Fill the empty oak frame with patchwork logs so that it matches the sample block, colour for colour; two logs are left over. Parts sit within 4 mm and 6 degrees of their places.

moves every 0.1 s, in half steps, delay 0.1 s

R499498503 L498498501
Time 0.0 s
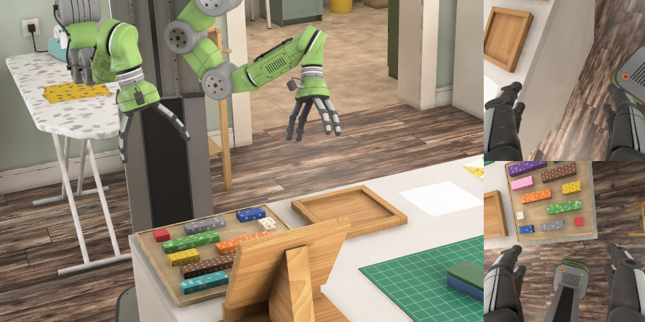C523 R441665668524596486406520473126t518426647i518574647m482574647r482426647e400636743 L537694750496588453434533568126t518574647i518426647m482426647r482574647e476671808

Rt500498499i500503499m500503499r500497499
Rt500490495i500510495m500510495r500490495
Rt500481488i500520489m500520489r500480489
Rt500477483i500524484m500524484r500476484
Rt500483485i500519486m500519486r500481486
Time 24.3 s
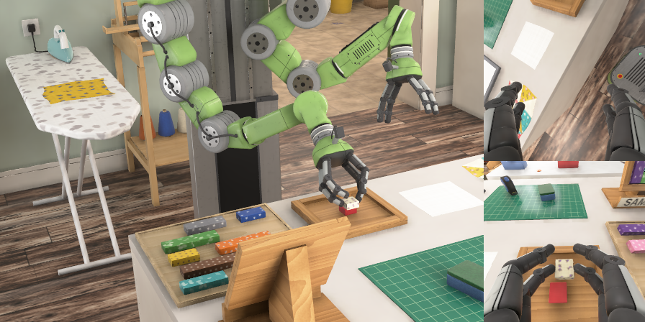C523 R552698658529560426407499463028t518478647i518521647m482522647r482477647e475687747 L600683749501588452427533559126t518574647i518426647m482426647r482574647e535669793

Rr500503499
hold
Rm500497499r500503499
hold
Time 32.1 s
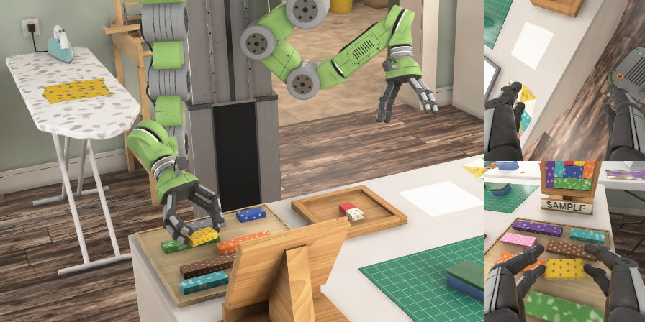C523 R469696625550557435421500439060t518462646i518538646m482538646r482461647e441691737 L600683749501588452427533559126t518574647i518426647m482426647r482574647e535669793

R582490541502462499500r500503500
R589492542501462497500
R594492542499460498500m500498500
R595494543500460500500
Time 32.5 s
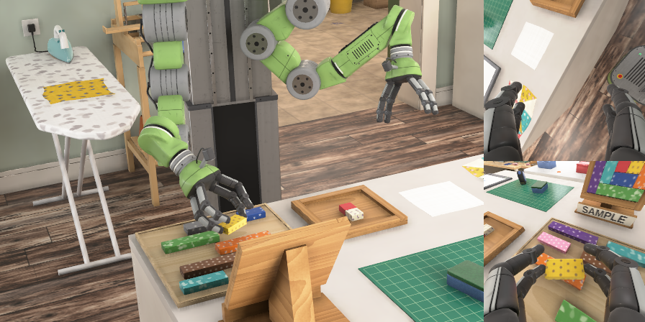C523 R487694634566557451440500420060t518462646i518538646m482539646r482461647e443689735 L600683749501588452427533559126t518574647i518426647m482426647r482574647e535669793

R595498545500462500500
R596502547502462499500m500497500
R595502545502462499500
R592502543500462500500
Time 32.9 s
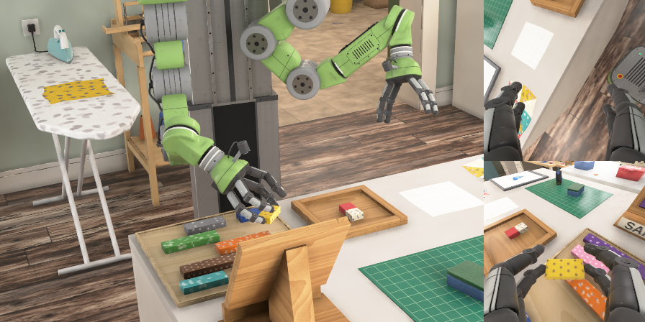C523 R507694643577557471465500406060t518462646i518538646m482539646r482462647e448687732 L600683749501588452427533559126t518574647i518426647m482426647r482574647e535669793

R589504542500462500500
R584506540502462499500r500503499
R577508537502462499500
R571508533499462498500m500497500
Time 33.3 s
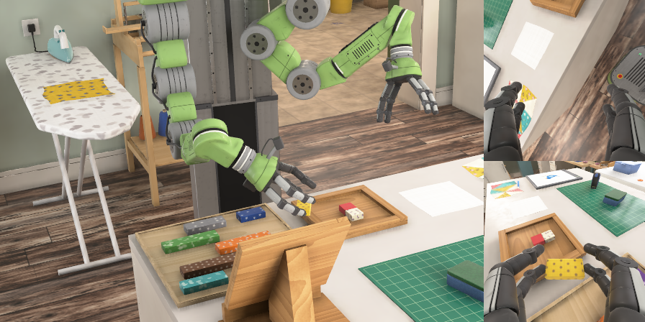C523 R527695652582557493492500400060t518462646i518538646m482539646r482462647e455684727 L600683749501588452427533559126t518574647i518426647m482426647r482574647e535669793

R560510530500462500500r500503500
R550512523500462500500
R539512518500464500500m500496500
R527514513500468500500
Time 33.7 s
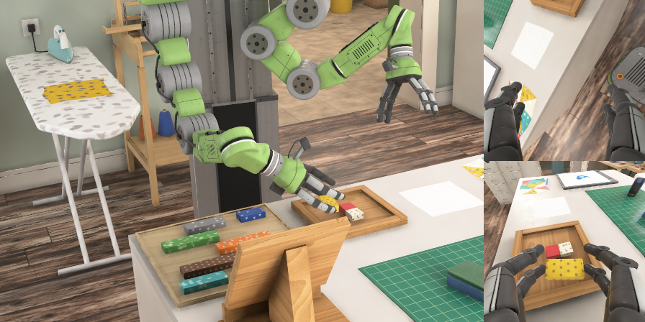C523 R541698659580557517520500402060t518462646i518538646m482539647r482462646e463677719 L600683749501588452427533559126t518574647i518426647m482426647r482574647e535669793

R516512510500476500500
hold
R500500504r500504500
hold
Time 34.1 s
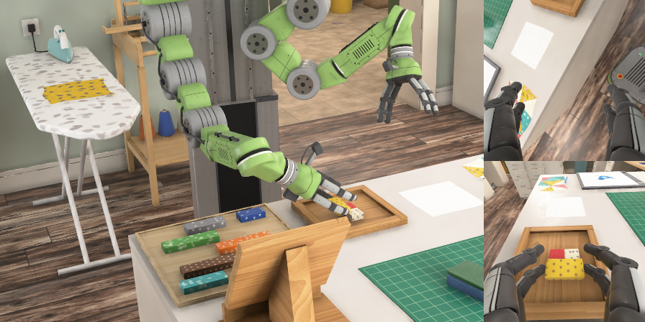C523 R545700661576557530537500407060t518462646i518538646m482538647r482461646e467671713 L600683749501588452427533559126t518574647i518426647m482426647r482574647e535669793

hold
Re502504495
hold
hold
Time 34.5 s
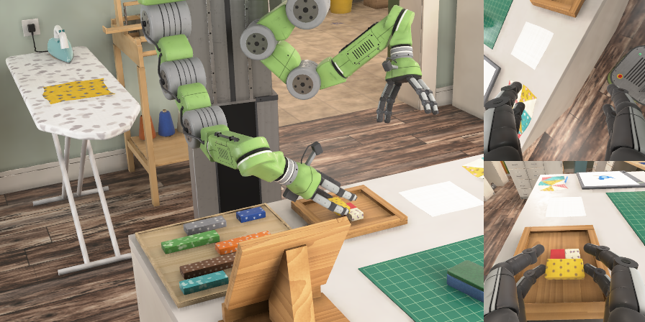C523 R545700662576557530536500407060t518462646i518538646m482538647r482462647e467672713 L600683749501588452427533559126t518574647i518426647m482426647r482574647e535669793

hold
Rr500504500
hold
R496498502m500496500
R496498502
hold
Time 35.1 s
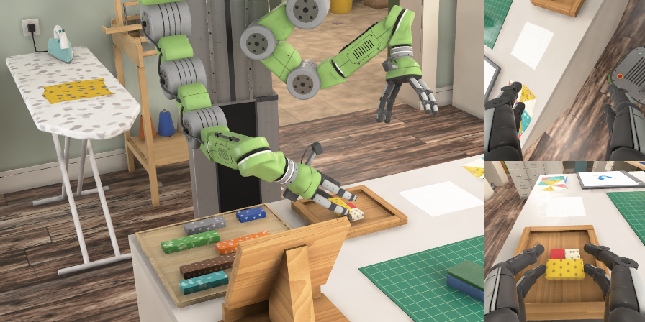C523 R545700661576557530536500407060t518462646i518538646m482538647r482462647e467672713 L600683749501588452427533559126t518574647i518426647m482426647r482574647e535669793

hold
R496502502500496500500
R494504501499492498500
R496508500r500505499
R497512499m500496499
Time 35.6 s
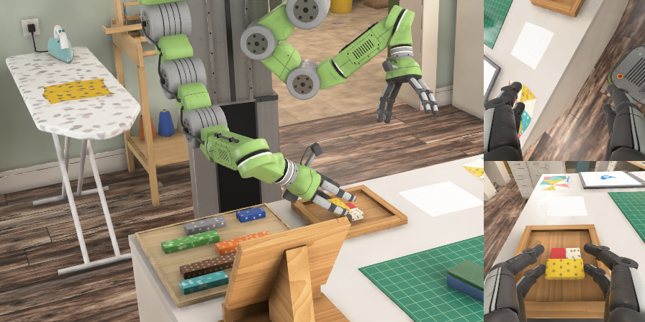C523 R544701662576557532539500408060t518462646i518538646m482538647r482462647e467671712 L600683749501588452427533559126t518574647i518426647m482426647r482574647e535669793

R499516503
R502516504
R503514505
R502506504
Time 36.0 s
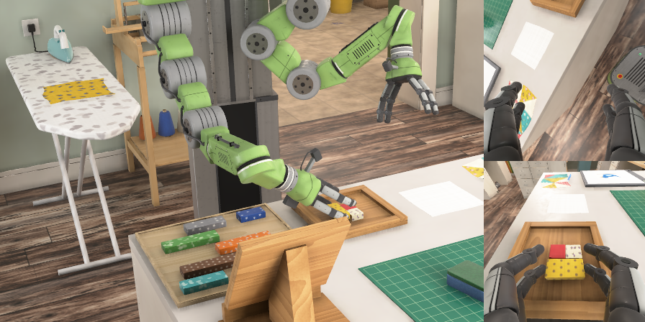C523 R544704661576557533540500408060t518462646i518538646m482539646r482462646e467671712 L600683749501588452427533559126t518574647i518426647m482426647r482574647e535669793

R499502503
Rm500495499
Rm500495500r500504500
hold
Rm500495500r500504500
hold
Rt500497500i500503500m500498500r500501500
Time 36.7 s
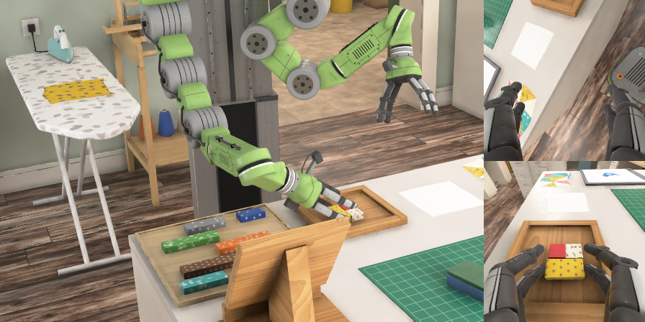C523 R545705662576557533540500408060t518462646i518538646m482538647r482462647e467671712 L600683749501588452427533559126t518574647i518426647m482426647r482574647e535669793

R499500503t500493500i500507500m500503500r500496500
Rm500504500r500495500
R498500501m500505500r500495500
R498496501m500505500
R498484501r500498500
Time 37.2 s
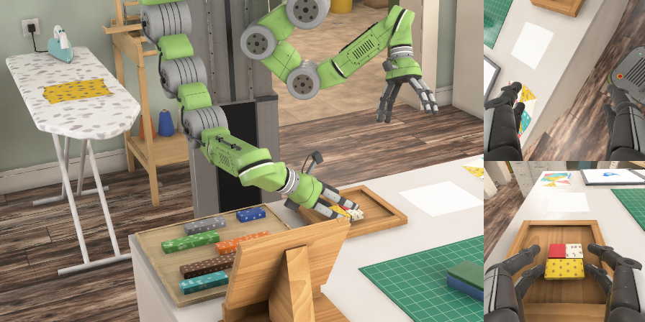C523 R545706662576557533540500408073t518455646i518544646m482542647r482457647e467671712 L600683749501588452427533559126t518574647i518426647m482426647r482574647e535669793

R496470502
R493462504501508502500
R487462505501516502500
R479468507501526502500
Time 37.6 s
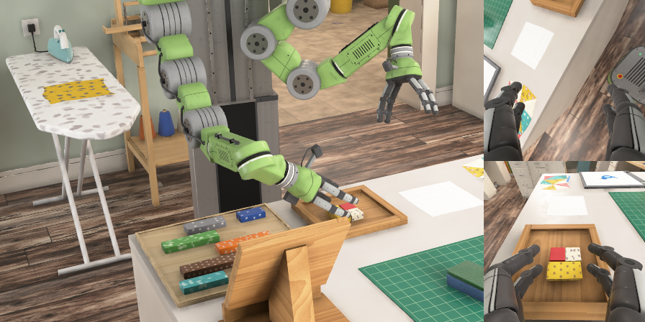C523 R544701662576557531537500407074t518455646i518545646m482545647r482456647e467672713 L600683749501588452427533559126t518574647i518426647m482426647r482574647e535669793

R471474508500534500500
R464478509500536500500
R460480509501536502500
R457484509501536502500
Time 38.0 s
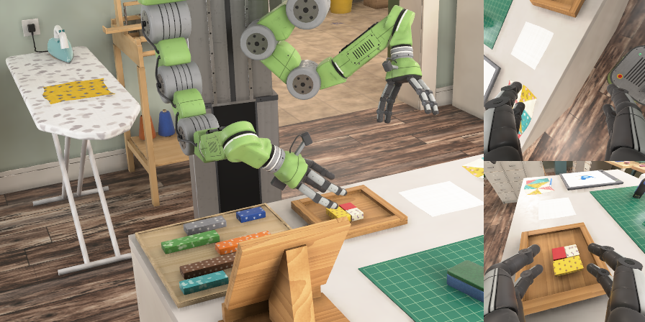C523 R539695662580558513515500401074t518455646i518545646m482545647r482456647e461680723 L600683749501588452427533559126t518574647i518426647m482426647r482574647e535669793

R453488509503538501500
R448492509503538501500
R446494510501536502500
R446494510501536502500
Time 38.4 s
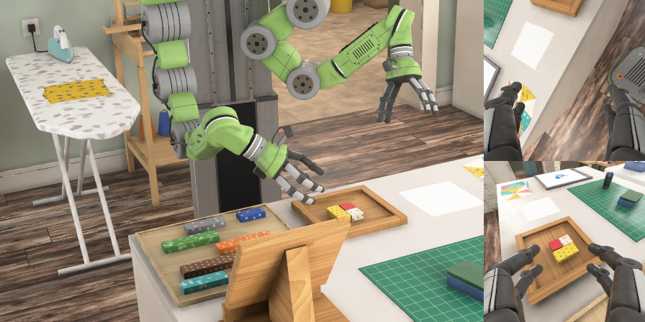C523 R529692663580559491487502401074t518455646i518545646m482545647r482456647e455687735 L600683749501588452427533559126t518574647i518426647m482426647r482574647e535669793

R445496511501538502500
R445500511501538502500
R444502509501538502500
R446504508499538503500
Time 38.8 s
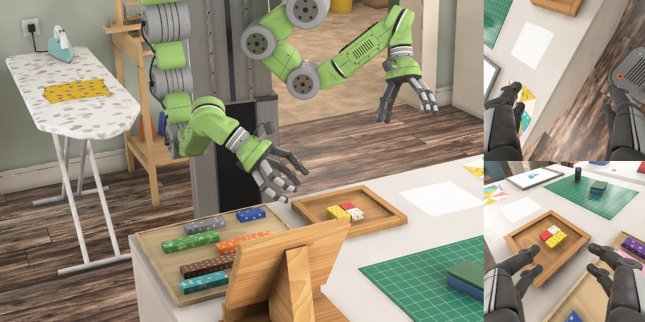C523 R517692664574560470460502408074t518455646i518545646m482545647r482456647e450692747 L600683749501588452427533559126t518574647i518426647m482426647r482574647e535669793

R448504509499536503500
R451506510501536502500
R453508509501538502500
R459510508501538502500
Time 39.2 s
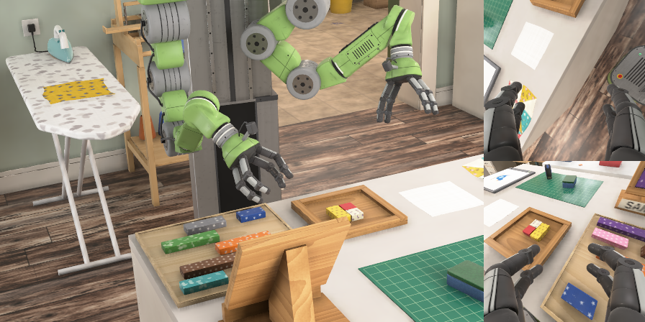C523 R506693665562561451437502422074t518455646i518545646m482545647r482456647e446694758 L600683749501588452427533559126t518574647i518426647m482426647r482574647e535669793

R463510508499538503500
R468512508499538503500
R474514507501538502500e490506525
R482514505501536502500e494506514
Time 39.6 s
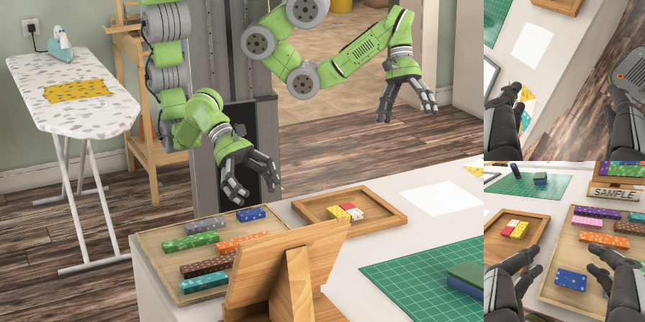C523 R497695666545562436418501443074t518455646i518545646m482545647r482456647e444695767 L600683749501588452427533559126t518574647i518426647m482426647r482574647e535669793

R488516504501532502500e496504509
R492510502501518502500e496500505
Re498500501
hold
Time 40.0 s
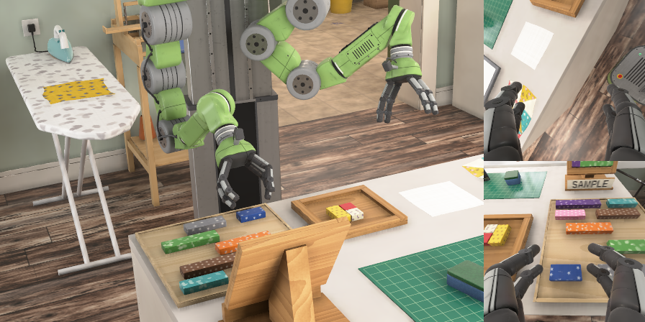C523 R494698666530564429408500462074t518455646i518545646m482545647r482456647e443696770 L600683749501588452427533559126t518574647i518426647m482426647r482574647e535669793

hold
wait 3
R500500500
hold
R500500500
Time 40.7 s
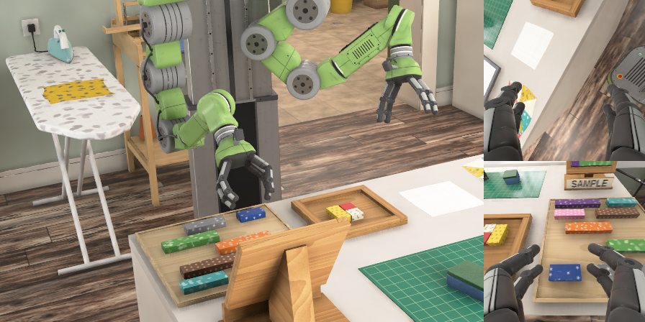C523 R494699666530564429408500462074t518455646i518545646m482545647r482456647e443696770 L600683749501588452427533559126t518574647i518426647m482426647r482574647e535669793

hold
hold
R499516503500502500500
R497532504500504500500
R497534504
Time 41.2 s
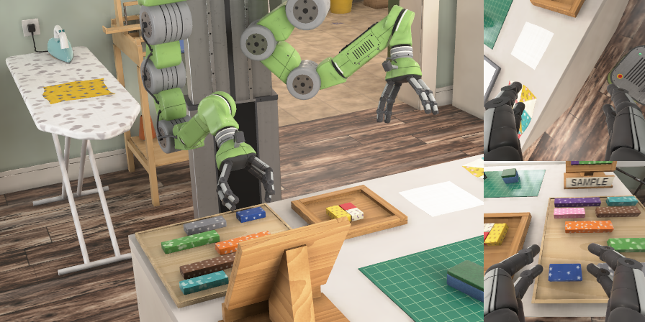C523 R494701666529564429407500462074t518455646i518545646m482545647r482456647e443696770 L600683749501588452427533559126t518574647i518426647m482426647r482574647e535669793

R499528503
R498518501
hold
R498500501
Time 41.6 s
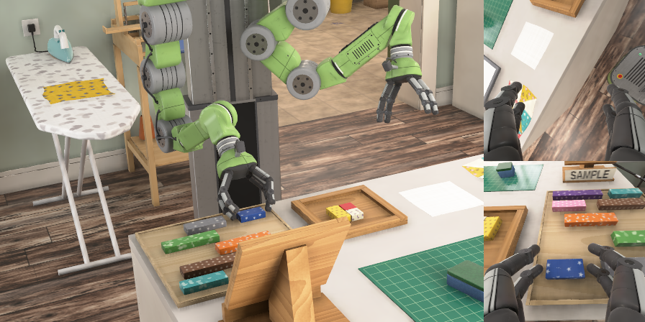C523 R494706666528564428407500463074t518455646i518545646m482545647r482456647e441697773 L600683749501588452427533559126t518574647i518426647m482426647r482574647e535669793

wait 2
Rt500505500i500495500m500495500r500505500
hold
Rt500505500i500495500m500495500r500505500
Rt500504500i500494500m500495500r500505500
Rt500514498i500480497m500480497r500520497
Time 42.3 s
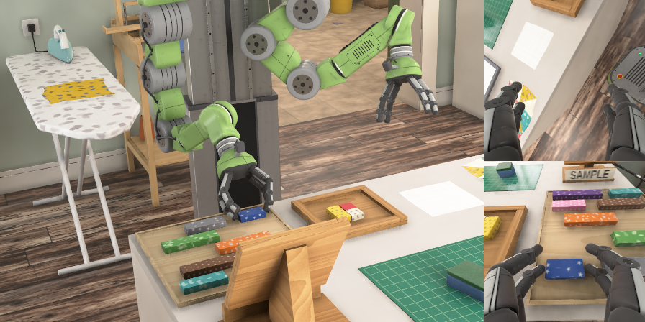C523 R494706666528564428407500463065t518460646i518540646m482540647r482460647e441697773 L600683749501588452427533559126t518574647i518426647m482426647r482574647e535669793

Rt500503500i500495500m500495500r500506500
R499492503t500497501i500505501m500501500r500499500
R499480503m500501500
R505468502t500497500m500499499
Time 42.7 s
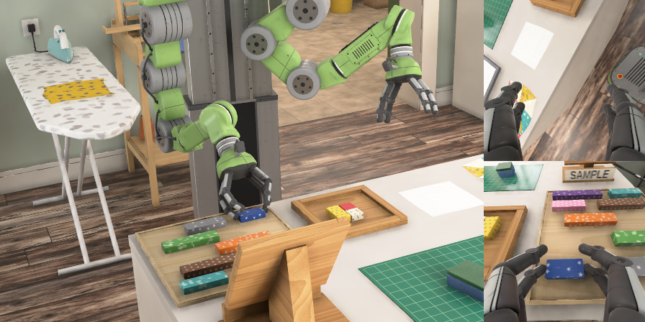C523 R494706666528564428407500463051t518465646i518532646m482539647r482462647e441697773 L600683749501588452427533559126t518574647i518426647m482426647r482574647e535669793

R517458502m500498500
R539456505
R565460509r500502499
R588470513
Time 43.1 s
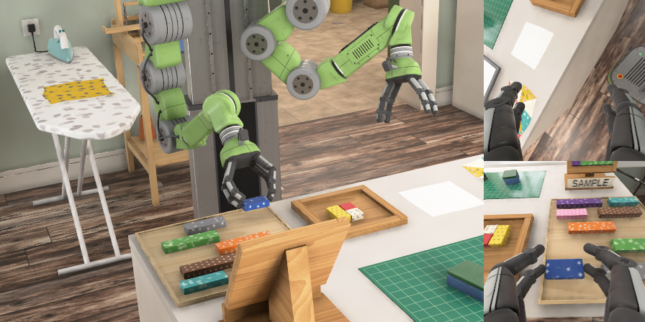C523 R498698667528564428407500463060t518462646i518538647m482539647r482461647e444696768 L600683749501588452427533559126t518574647i518426647m482426647r482574647e535669793

R599482514
R604490514m500498500
R604500514
R602508515r500502500
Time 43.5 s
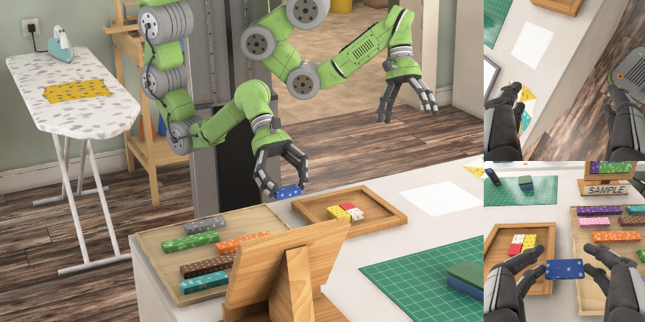C523 R518694669528564428407500464060t518462646i518538647m482539647r482461646e453694760 L600683749501588452427533559126t518574647i518426647m482426647r482574647e535669793

R596514516m500497499
R582520514
R557526511
R532524506
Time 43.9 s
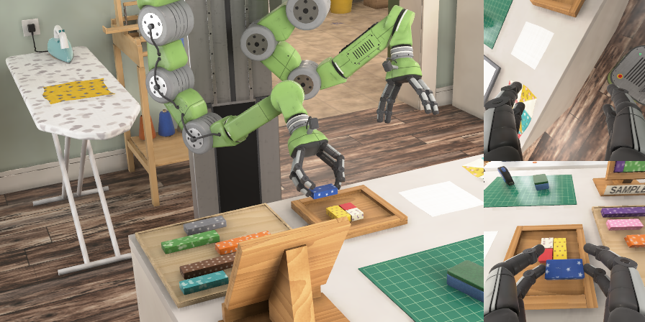C523 R539697672528564428407500464060t518462646i518538647m482538646r482461646e464691756 L600683749501588453427533559126t518574647i518426647m482426647r482574647e535669793

R513512503m500498500r500503501
hold
hold
hold
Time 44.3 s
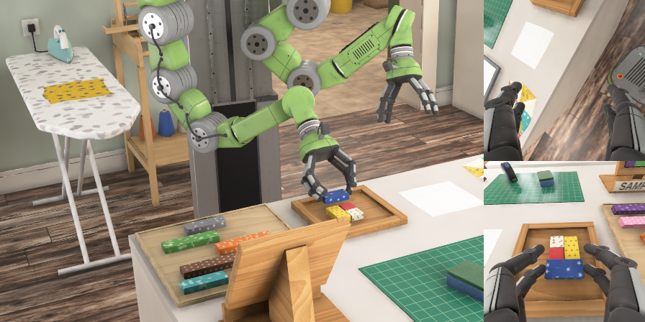C523 R544700673528564428407500463060t518462646i518538647m482538646r482461647e466691755 L600683749501588452427533559126t518574647i518426647m482426647r482574647e535669793

Rr500503499
Rm500497500
Rr500503499
hold
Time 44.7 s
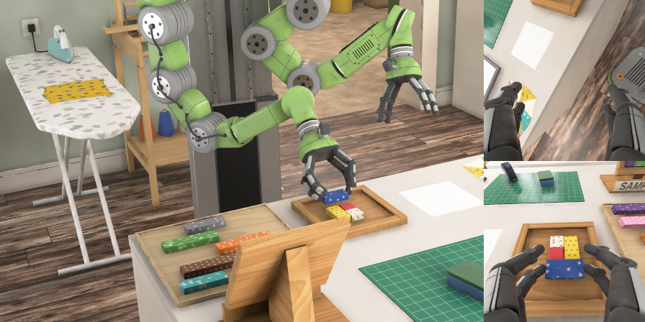C523 R544700673528564428407500463060t518462646i518538647m482539646r482462647e466691755 L600683749501588452427533559126t518574647i518426647m482426647r482574647e535669793

Rr500503500
hold
R496498502
Rr500504500
hold
Rm500496501
hold
Rm500496500
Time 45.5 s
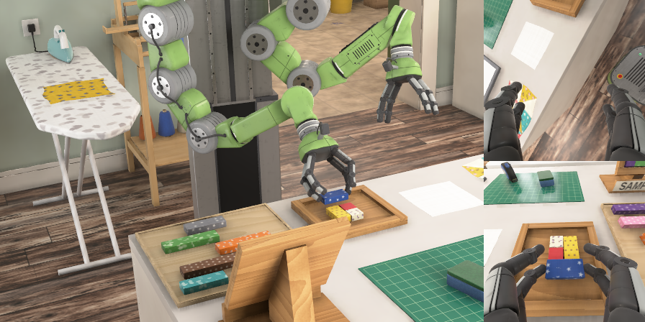C523 R543700673528564428407500463060t518462646i518538647m482539647r482462647e466691755 L600683749501588452427533559126t518574647i518426647m482426647r482574647e535669793

R499508503
R500516504m500496499
R501520502r500504499
R500518500m500496499
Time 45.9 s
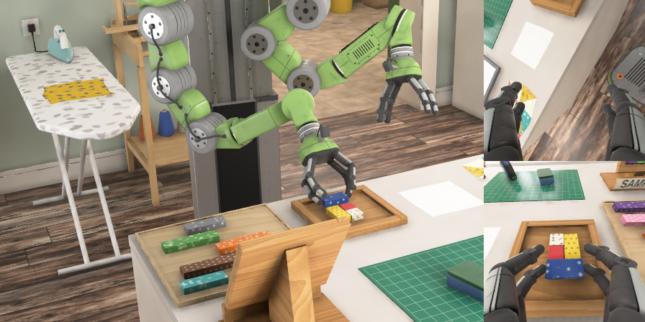C523 R544703673528564428407500463060t518462646i518538647m482538647r482462647e466692756 L600683749501588452427533559126t518574647i518426647m482426647r482574647e535669793

R499512498
R499508498
hold
hold
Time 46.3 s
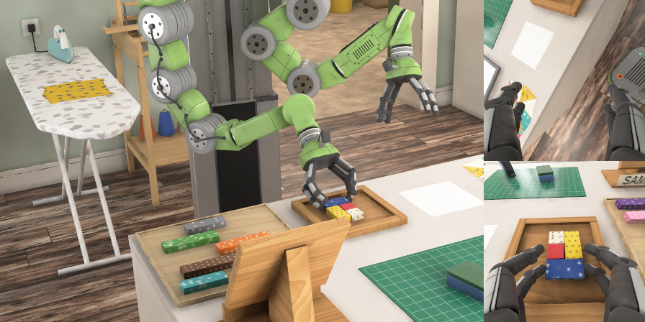C523 R544706672528564428407500463060t518462646i518538647m482538647r482462646e465692756 L600683749501588452427533559126t518574647i518426647m482426647r482574647e535669793

hold
hold
Rt500494500i500506500m500502500r500497500
R498500501t500489500i500511500m500509500r500490500
Rt500484500i500516500m500517500r500482500
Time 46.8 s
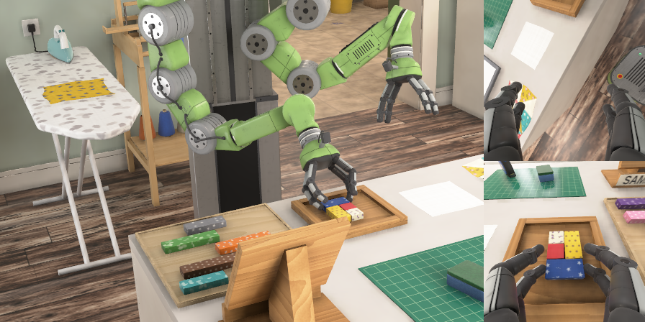C523 R544705672528564428407500463063t518461646i518539647m482539647r482461646e465692756 L600683749501588452427533559126t518574647i518426647m482426647r482574647e535669793

R498498501t500483500i500517500m500520500r500480500
R498484501t500488500i500513500
R496470500r500494500
R487460493497500499500
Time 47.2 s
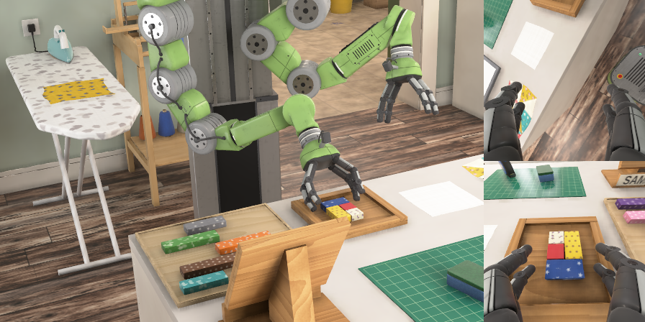C523 R544705672528564428407500463102t518441647i518558647m482559647r482441647e466692756 L600683749501588452427533559126t518574647i518426647m482426647r482574647e535669793

R476458479
R457464459497500499500
R440468441495500498500
R430476430495500498500
